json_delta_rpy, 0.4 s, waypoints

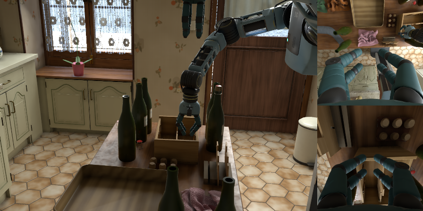R 462 -65 158, 2 -2 -100, 100 8 2, 14, tips 19 -15 131, 19 15 131, -19 15 131, -19 -15 131. L 440 227 598, 0 0 -100, 0 -100 0, 33, tips 19 24 131, 19 -24 131, -19 -24 131, -19 24 131. Base. Camera 367 1200 724, 16 -93 -34, -98 -18 1

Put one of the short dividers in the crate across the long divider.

{"right": {"position": {"x": -124.5, "y": 110.4, "z": 1.5}, "rotation": {"roll": 1.1, "pitch": 1.3, "yaw": -1.7}, "thumb": {"thumb_x": 0.0, "thumb_y": -0.1, "thumb_z": 0.0}, "index": {"index_x": 0.0, "index_y": -0.5, "index_z": -0.1}, "middle": {"middle_x": 0.0, "middle_y": -0.7, "middle_z": -0.2}, "ring": {"ring_x": 0.0, "ring_y": 0.7, "ring_z": -0.1}}, "left": {"position": {"x": -0.1, "y": 1.0, "z": -0.2}, "rotation": {"roll": 0.0, "pitch": -0.1, "yaw": 0.0}, "thumb": {"thumb_x": 0.0, "thumb_y": 0.2, "thumb_z": 0.0}, "index": {"index_x": 0.0, "index_y": -0.3, "index_z": 0.1}, "middle": {"middle_x": 0.0, "middle_y": -0.3, "middle_z": 0.1}, "ring": {"ring_x": 0.0, "ring_y": 0.3, "ring_z": 0.1}}}
